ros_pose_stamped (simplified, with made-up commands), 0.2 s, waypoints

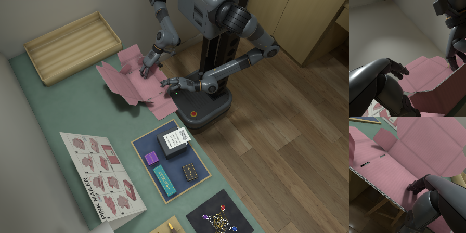R 365 -40 798, 1 0 -100, 100 1 1, 96, tips 16 -19 118, 29 105 124, 6 108 124, -13 40 66. L 372 148 860, 74 -40 -55, -48 26 -84, 96, tips 17 10 123, 29 -102 125, 6 -104 125, -13 -40 67. Base. Camera 778 800 2063, -25 -37 -90, -82 57 -1
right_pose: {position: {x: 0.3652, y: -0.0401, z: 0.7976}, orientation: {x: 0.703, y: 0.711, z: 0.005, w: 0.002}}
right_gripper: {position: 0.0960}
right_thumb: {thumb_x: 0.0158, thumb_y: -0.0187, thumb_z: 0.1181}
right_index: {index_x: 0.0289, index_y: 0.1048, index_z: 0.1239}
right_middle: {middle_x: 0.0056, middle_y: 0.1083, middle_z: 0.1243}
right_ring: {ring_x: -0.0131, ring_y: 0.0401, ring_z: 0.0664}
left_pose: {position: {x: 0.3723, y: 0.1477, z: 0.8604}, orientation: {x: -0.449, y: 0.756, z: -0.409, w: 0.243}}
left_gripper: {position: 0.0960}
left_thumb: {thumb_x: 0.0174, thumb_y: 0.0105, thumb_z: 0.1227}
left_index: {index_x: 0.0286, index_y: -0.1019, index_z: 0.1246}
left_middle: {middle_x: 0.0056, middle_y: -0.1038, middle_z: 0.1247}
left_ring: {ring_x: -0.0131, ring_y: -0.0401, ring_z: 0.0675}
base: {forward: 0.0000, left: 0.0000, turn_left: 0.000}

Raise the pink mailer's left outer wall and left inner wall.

right_pose: {position: {x: 0.3625, y: -0.0429, z: 0.7855}, orientation: {x: 0.703, y: 0.711, z: -0.010, w: -0.013}}
right_gripper: {position: 0.0937}
right_thumb: {thumb_x: 0.0144, thumb_y: -0.0162, thumb_z: 0.1192}
right_index: {index_x: 0.0290, index_y: 0.1065, index_z: 0.1237}
right_middle: {middle_x: 0.0056, middle_y: 0.0939, middle_z: 0.1271}
right_ring: {ring_x: -0.0131, ring_y: 0.0396, ring_z: 0.0666}
left_pose: {position: {x: 0.3466, y: 0.1770, z: 0.8248}, orientation: {x: -0.407, y: 0.755, z: -0.457, w: 0.238}}
left_gripper: {position: 0.0761}
left_thumb: {thumb_x: 0.0164, thumb_y: -0.0004, thumb_z: 0.1237}
left_index: {index_x: 0.0276, index_y: -0.0902, index_z: 0.1250}
left_middle: {middle_x: 0.0056, middle_y: -0.0916, middle_z: 0.1248}
left_ring: {ring_x: -0.0130, ring_y: -0.0402, ring_z: 0.0672}
